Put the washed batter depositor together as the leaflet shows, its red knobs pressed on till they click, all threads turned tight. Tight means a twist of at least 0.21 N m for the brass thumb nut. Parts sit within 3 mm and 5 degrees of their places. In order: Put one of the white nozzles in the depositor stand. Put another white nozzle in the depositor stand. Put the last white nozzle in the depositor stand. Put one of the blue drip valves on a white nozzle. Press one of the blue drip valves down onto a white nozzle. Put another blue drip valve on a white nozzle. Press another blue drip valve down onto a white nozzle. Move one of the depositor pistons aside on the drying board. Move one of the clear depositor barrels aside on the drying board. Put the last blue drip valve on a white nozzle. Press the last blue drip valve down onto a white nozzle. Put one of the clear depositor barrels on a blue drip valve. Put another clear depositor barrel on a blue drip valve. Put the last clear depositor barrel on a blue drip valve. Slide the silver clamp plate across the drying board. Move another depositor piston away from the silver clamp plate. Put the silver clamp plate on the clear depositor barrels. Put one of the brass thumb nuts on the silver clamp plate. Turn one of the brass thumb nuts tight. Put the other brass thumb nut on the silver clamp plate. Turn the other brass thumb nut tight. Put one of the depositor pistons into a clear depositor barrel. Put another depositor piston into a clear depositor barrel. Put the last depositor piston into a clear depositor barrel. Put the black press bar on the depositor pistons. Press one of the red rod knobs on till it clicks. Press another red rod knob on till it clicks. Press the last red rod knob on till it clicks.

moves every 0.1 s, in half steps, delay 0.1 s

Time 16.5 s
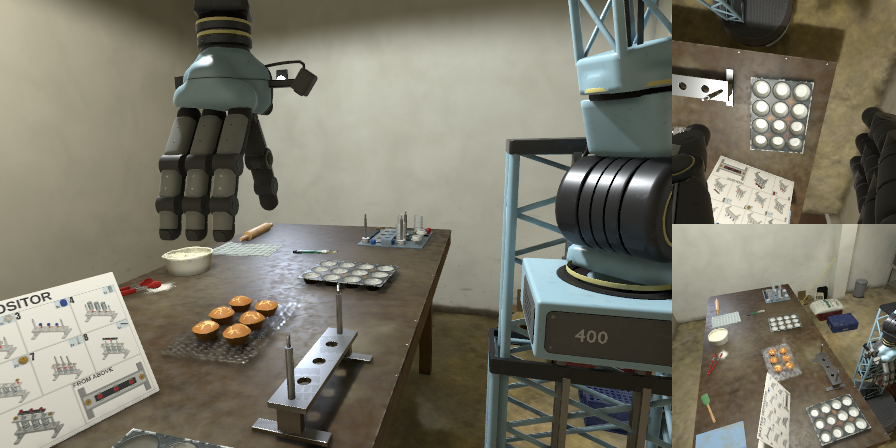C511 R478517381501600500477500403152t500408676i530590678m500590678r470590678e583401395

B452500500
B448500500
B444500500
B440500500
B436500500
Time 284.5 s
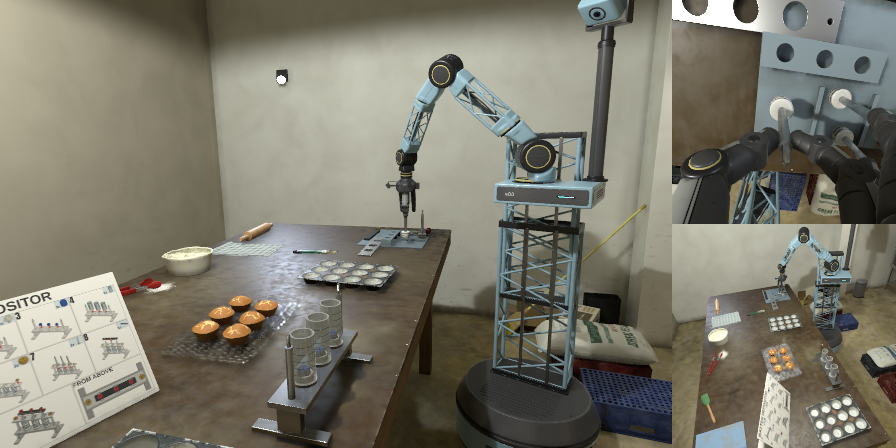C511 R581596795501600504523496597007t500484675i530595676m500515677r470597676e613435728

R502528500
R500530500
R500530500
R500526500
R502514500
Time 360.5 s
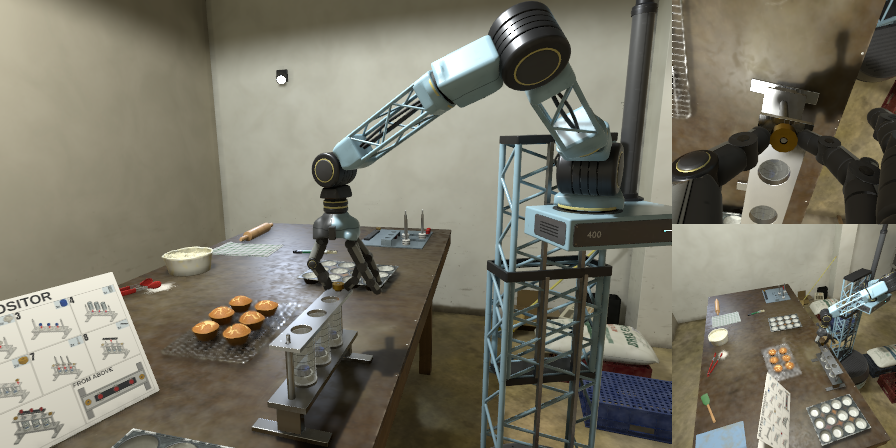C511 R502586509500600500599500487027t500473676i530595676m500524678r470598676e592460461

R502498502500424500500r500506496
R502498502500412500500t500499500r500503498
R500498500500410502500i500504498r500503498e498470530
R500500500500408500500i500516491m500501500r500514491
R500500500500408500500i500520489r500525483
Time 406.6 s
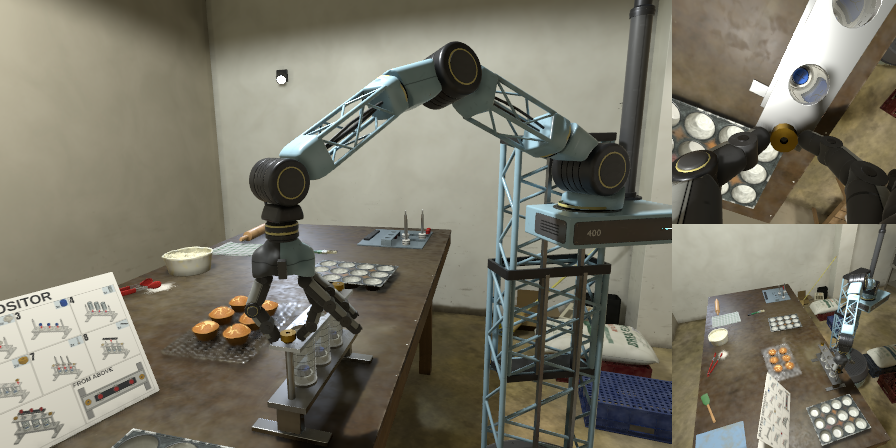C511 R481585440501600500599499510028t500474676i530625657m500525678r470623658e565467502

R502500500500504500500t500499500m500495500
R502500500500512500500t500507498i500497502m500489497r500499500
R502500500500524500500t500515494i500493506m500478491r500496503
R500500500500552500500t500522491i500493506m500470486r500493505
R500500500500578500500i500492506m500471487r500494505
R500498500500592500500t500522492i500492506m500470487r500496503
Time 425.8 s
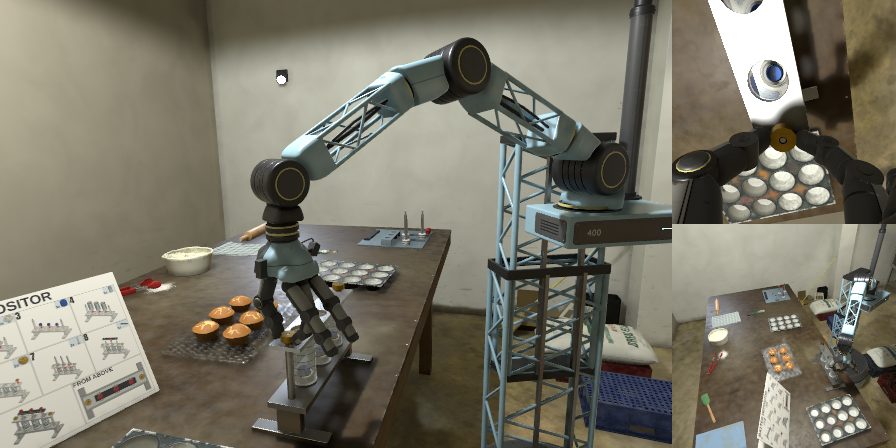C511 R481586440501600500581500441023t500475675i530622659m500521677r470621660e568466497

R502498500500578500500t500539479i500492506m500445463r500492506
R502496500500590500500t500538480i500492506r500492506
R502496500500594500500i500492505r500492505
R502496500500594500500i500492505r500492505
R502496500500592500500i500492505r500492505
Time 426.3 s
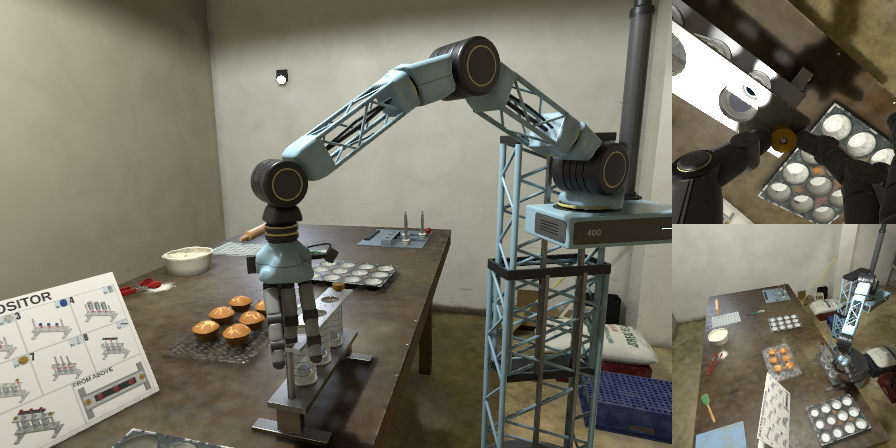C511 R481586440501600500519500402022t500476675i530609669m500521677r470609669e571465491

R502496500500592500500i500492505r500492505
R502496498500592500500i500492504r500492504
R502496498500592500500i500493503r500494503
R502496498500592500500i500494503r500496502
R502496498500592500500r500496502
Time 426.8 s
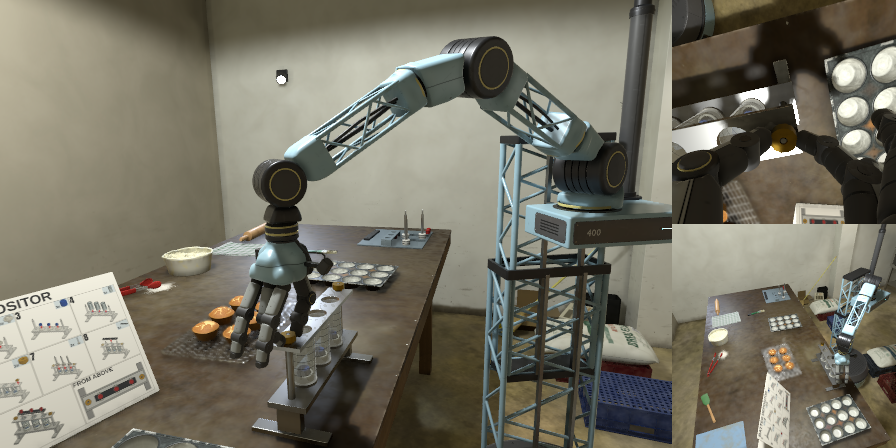C511 R480586440501600499438500422022t500476675i530597675m500521677r470598675e575466484

R502496498500592500500
R502496498500592498500
R502496498500590498500
R502496498500590500500
R502496498500592500500
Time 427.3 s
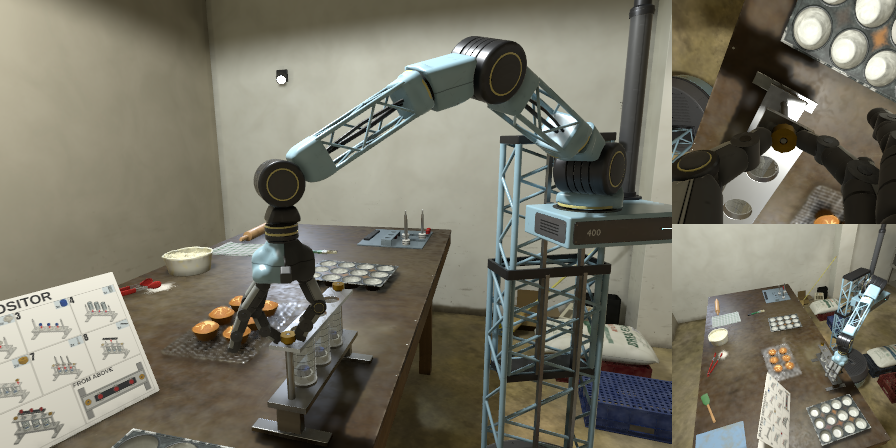C511 R480586440501600499400501495022t500476675i530595676m500521677r470595677e579467477

R500496498500592500500
R500496498500592500500
R500496498500592500500
R500496498500590498500
R500496498500588498500
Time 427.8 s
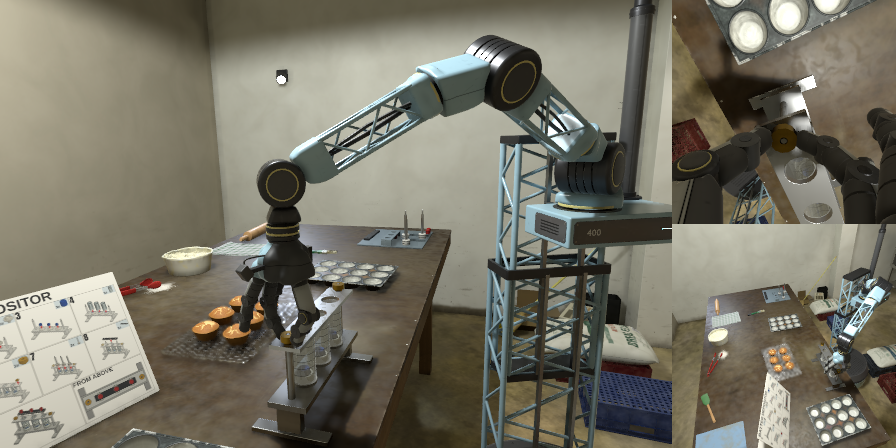C511 R480586440500600500431500572022t500476675i530595676m500521677r470595677e582470470

R500496498500582500500
R500496498500570500500e513514478
R497496497500544502500
R498498498500518500500
hold
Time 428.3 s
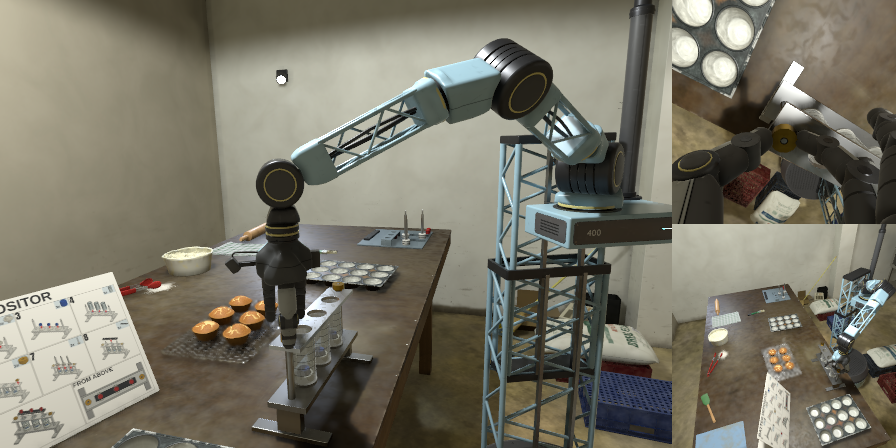C511 R480586440500600500482500598022t500477675i530595676m500521677r470595677e585474465

hold
R500498500500516500500
R502498500500530500500
R502498500500536500500
R500498500498532500500
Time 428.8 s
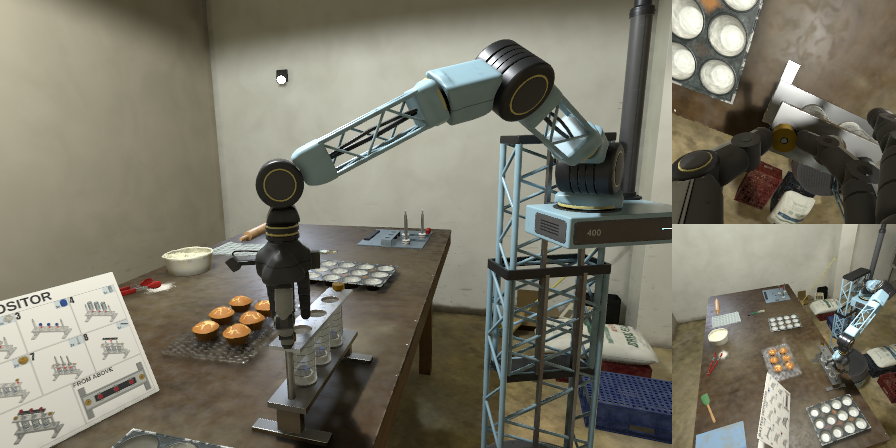C511 R480586440500600501496499600021t500477675i530595676m500521677r470595677e586474464

R500498500498520500500
hold
R502498500500504500500
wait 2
Rt500529487m500455475
Rt500510496m500483494
Rt500499500m500499500
Rm500500499
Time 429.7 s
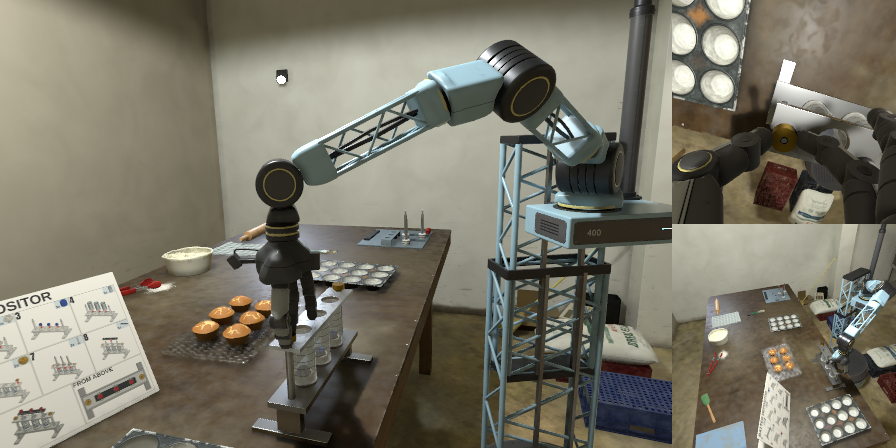C511 R481586440500600500508500600023t500476675i530595676m500522677r470595677e586475463

R500498500m500500499
Rt500500499
Rt500498500m500501500
Rt500493500i500510495m500506500r500510495
Rt500491501i500517491m500507501r500517491
Rt500494501i500519489r500520487
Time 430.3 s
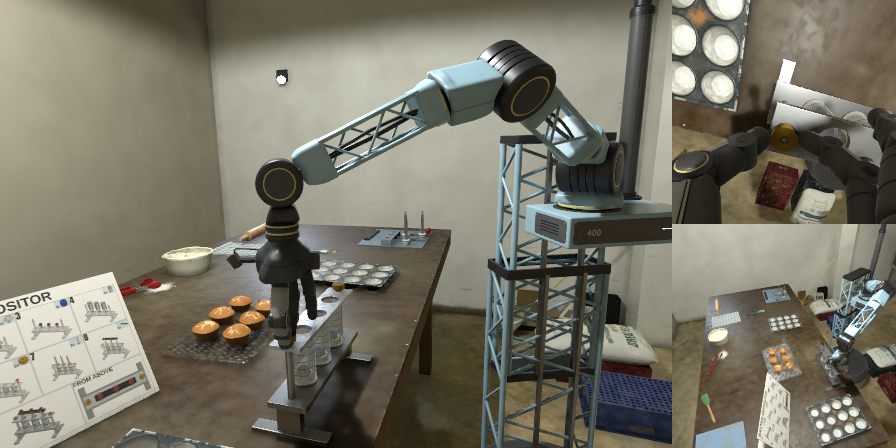C511 R480586440501600500509500600034t500471675i530600674m500528678r470600674e586475463

Rt500498501i500515489m500502501r500518487
Ri500511491r500513490
Ri500509492r500509493
Ri500507494m500500499
R500498500
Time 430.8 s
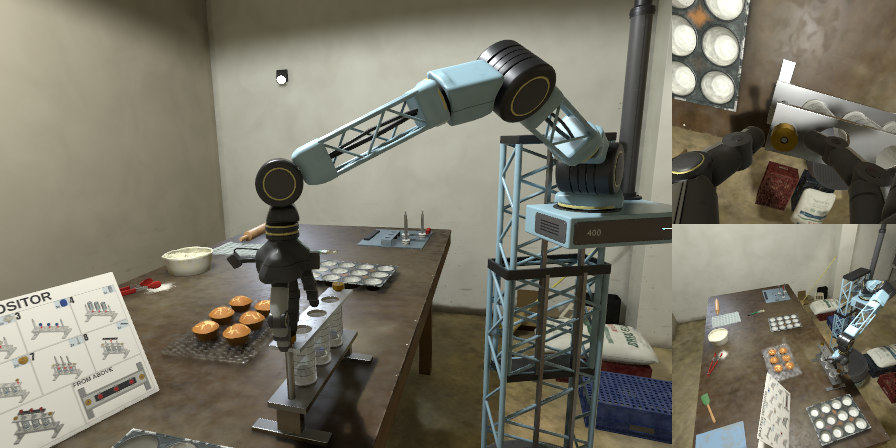C511 R480586440501600500509500600041t500467676i530620660m500531679r470622659e586475463

R500486500r500501499
R502474500
R502468500
R502474500
R500486500
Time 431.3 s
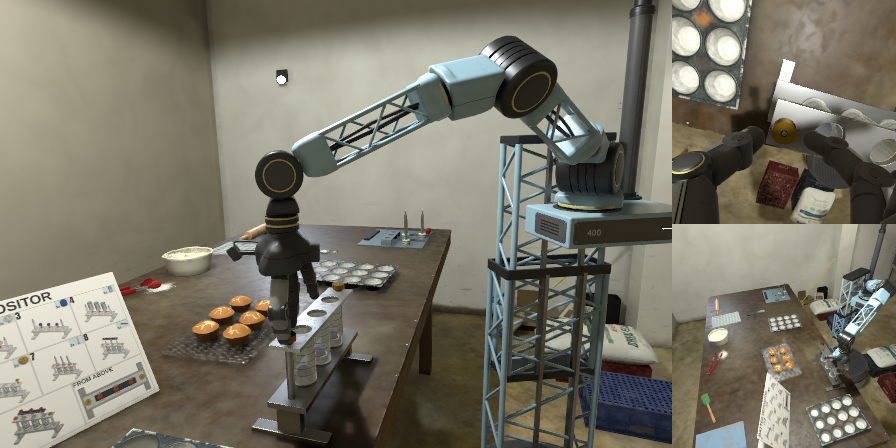C511 R481581440500600500509500600041t500467676i530624657m500531678r470624657e587473464

R500496500
hold
hold
R501482506t500504500m500497500
R501466513500498500500t500505500m500496500
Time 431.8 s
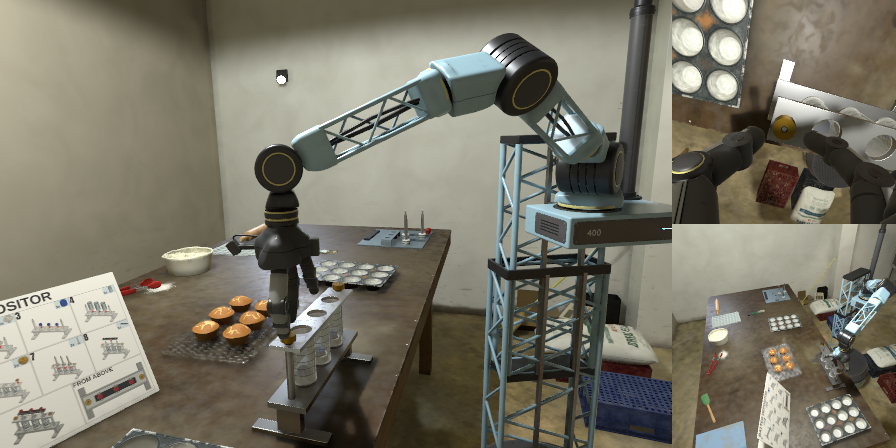C511 R481579440501600500509500600041t500467676i530624657m500531678r470624657e587472464

R502458531500494500500
R502462547500490500500t500501500m500499500
R500470549500490500500t500510497i500497503m500486496r500497503
R500480539500492500500t500501500i500501500m500500501r500501500
R502490519t500504499i500501500m500496499r500500499
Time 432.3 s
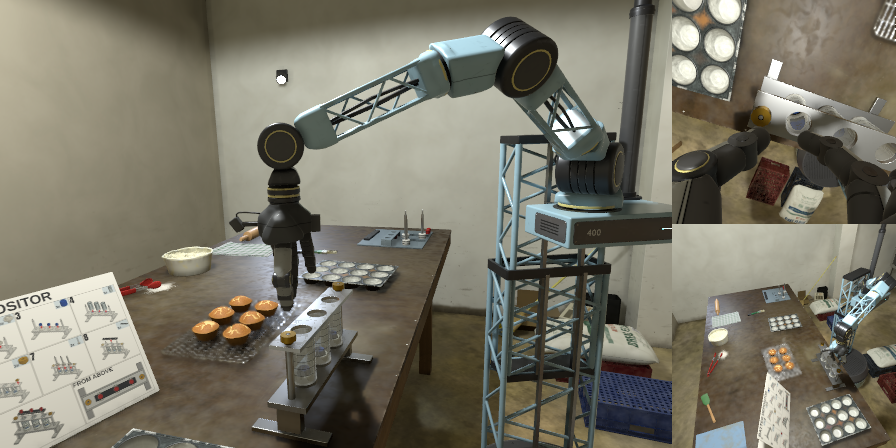C511 R481570450500600500502500600024t500475675i530623658m500522676r470624658e589464468

R501496504t500497501m500504502r500501499
Rt500497501r500502498
Ri500501499
hold
Rm500501500 B498500496
B495500490
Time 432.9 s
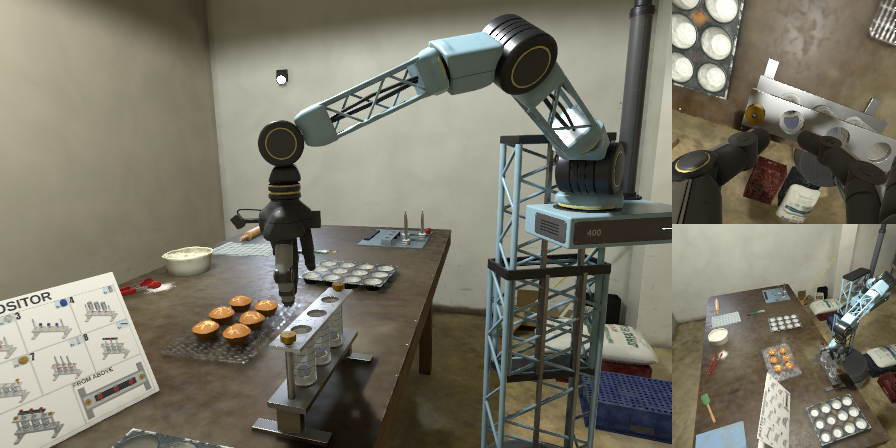C511 R481569451500600500501500600029t500473676i530623658m500525678r470623659e589462469

B490500482
R499500504500500500500 B486500474
R499500504 B482501467
R499498504 B479501460
B475501455
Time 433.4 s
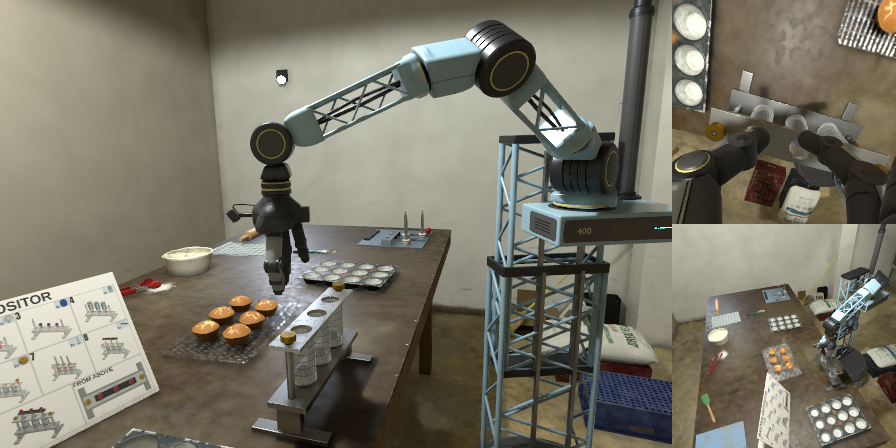C511 R473570471500600500509499600030t500473676i530623658m500525678r470623659e582462481

R500498502 B472501449
R500500502 B469502443
R499500504 B466502437
B463502434
B461502430
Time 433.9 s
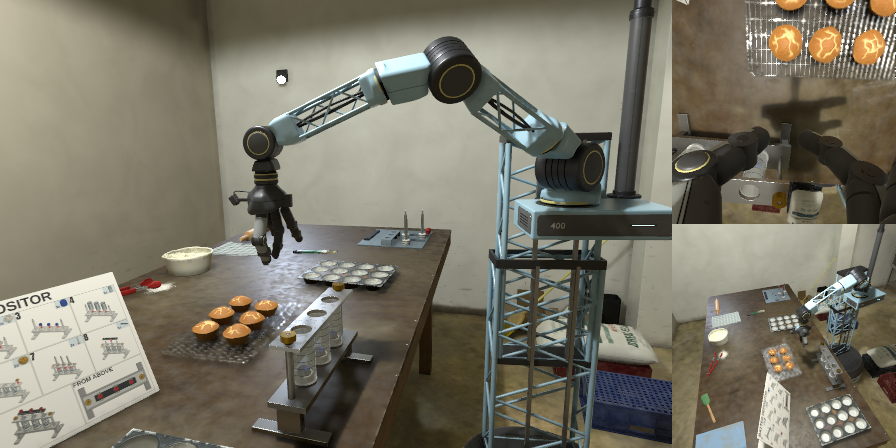C511 R458570527501600500528499596030t500473676i530623658m500525678r470623659e567463515

B460503426
B459503423
B457503422
R502498500 B456503421
B456504420
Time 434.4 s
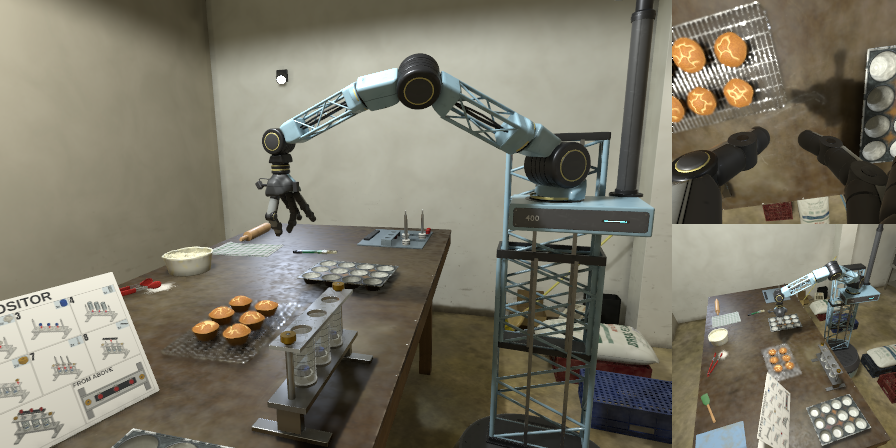C511 R457570607501600500553500585030t500473676i530623658m500525678r470623659e559463565

B457504420
B457504422
B457503424
B459503426
B461503428
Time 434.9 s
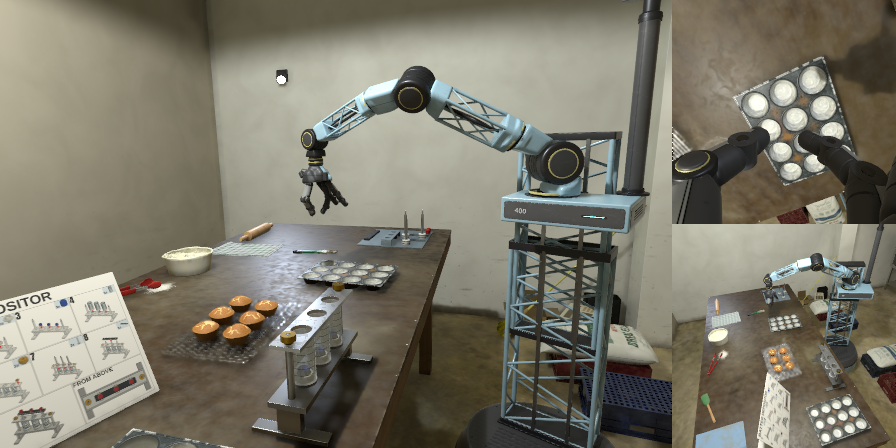C511 R481570690501600500576500565030t500473676i530623658m500525678r470623659e566463620

B462503431
B464503437
B467503441
R499498496 B471502447
B474502454
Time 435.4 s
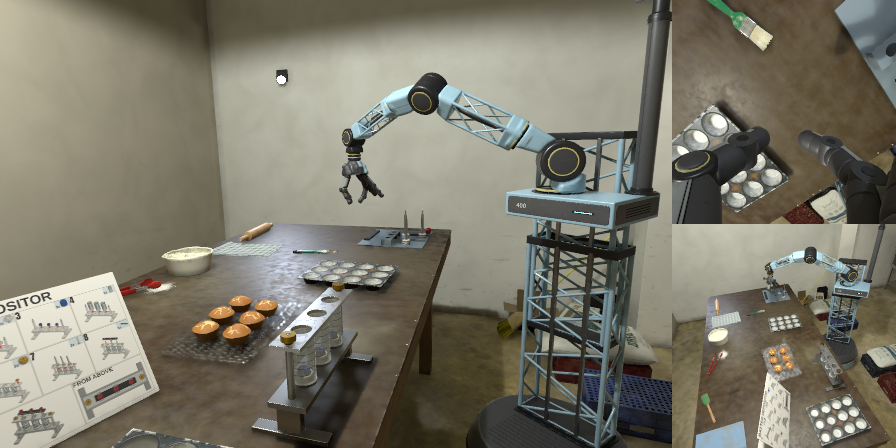C511 R520569753500600499590500544030t500473676i530623658m500525678r470623659e584462664

B477502459
R500500498 B480502464
B484501472
B488501479
B493501485
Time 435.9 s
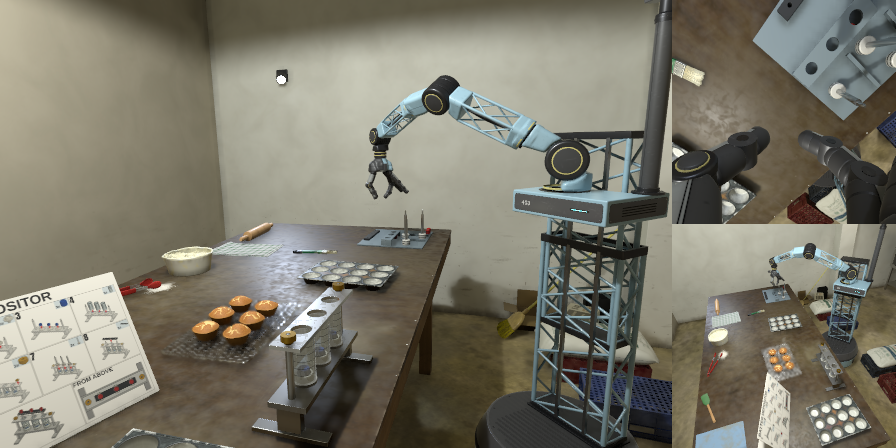C511 R550570783500600499595500530030t500473676i530623658m500526678r470623659e600462686

R497500497 B497501491
R497500497
hold
hold
hold
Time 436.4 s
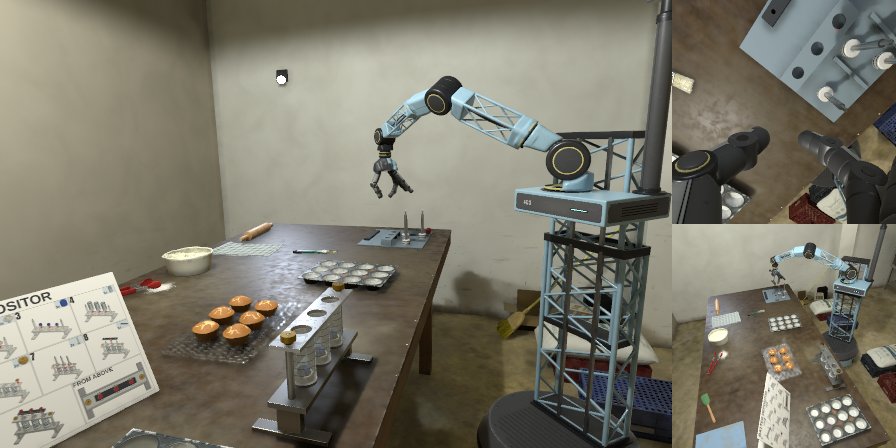C511 R554570787500600500596500528030t500473676i530623658m500526678r470623659e603462689

hold
hold
R516508503500498500500 B500500500
R535518509500494500500
R554530516500490500500
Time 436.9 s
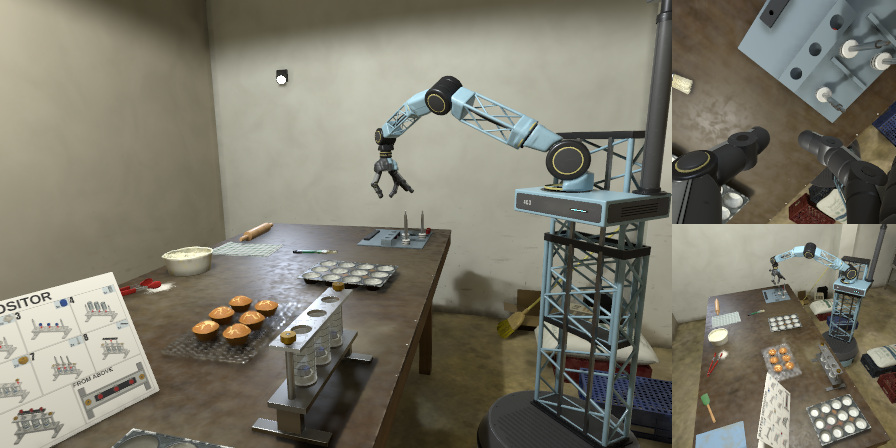C511 R556570788500600500596500528030t500473676i530623658m500526678r470623659e603462690

R565536520500488500500
R577542523500486500500
R579546523500484500500
R570546519500486500500
R550542515500490500500
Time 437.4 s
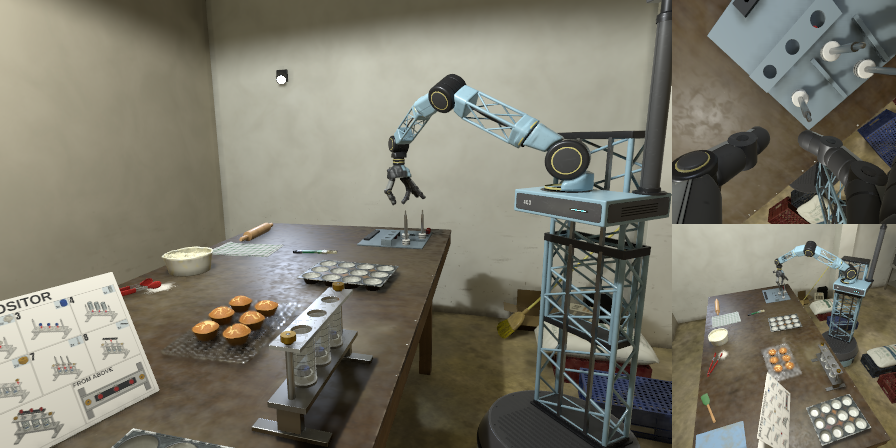C511 R573580793500600500592500539030t500473676i530623658m500526678r470623659e608460695

R527538508
R512532502
R504518501
hold
hold
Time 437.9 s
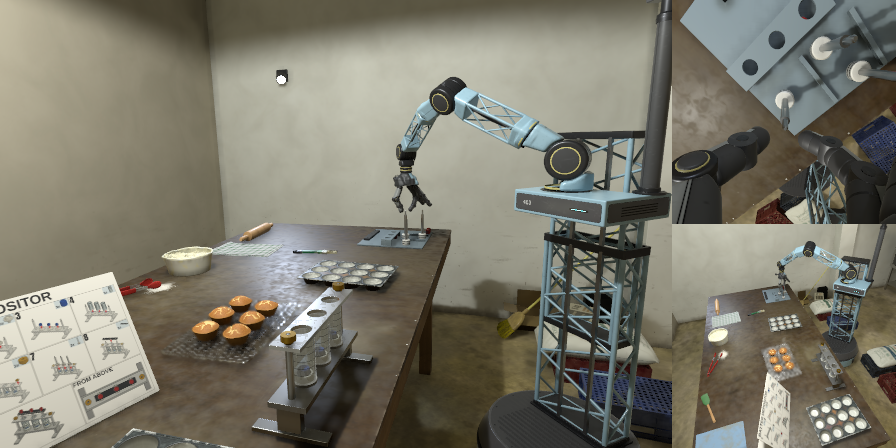C511 R581589795500600499590500544030t500473676i530623658m500526678r470623659e609462699

hold
R500520498
R500540498
R502556498
R500558498
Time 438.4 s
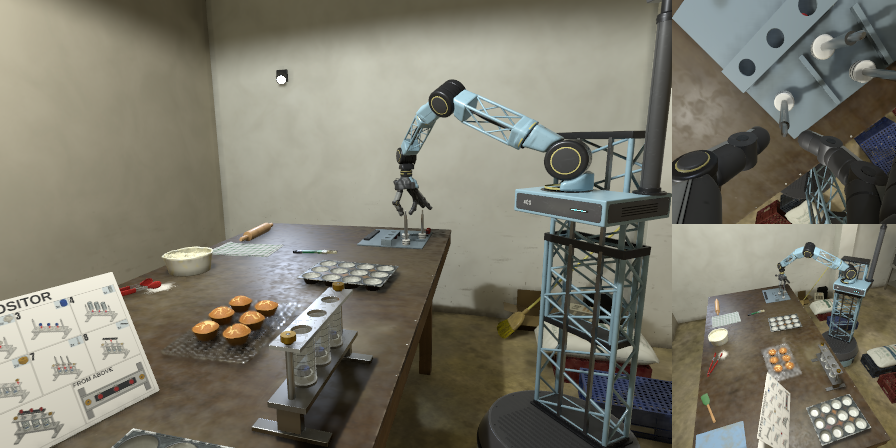C511 R581596795500600499590500543030t500473676i530623658m500526678r470623659e608466701

R500554498
R500540498
R500522498
R500506498
hold
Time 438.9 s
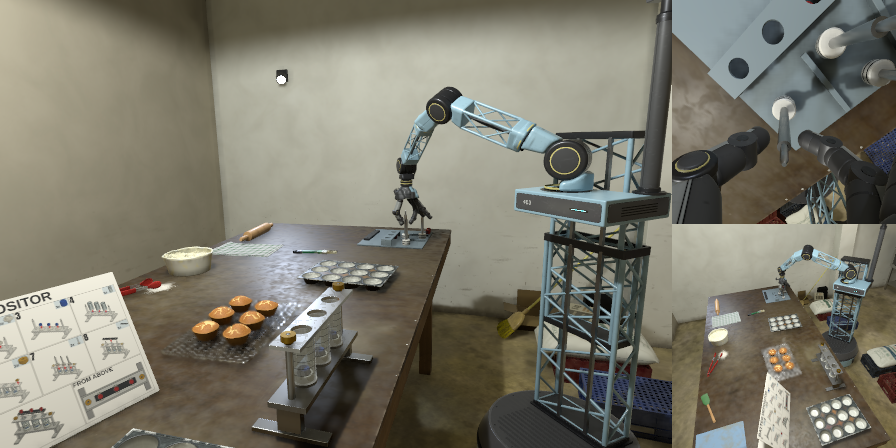C511 R581606795500600499590500543030t500473676i530623658m500526678r470623659e607471703

hold
Rt500502500i500501499m500498500r500502498
Rt500505500m500495500
hold
Rt500505500i500502498m500495500
Rt500505500m500495500
Rt500505500m500495500
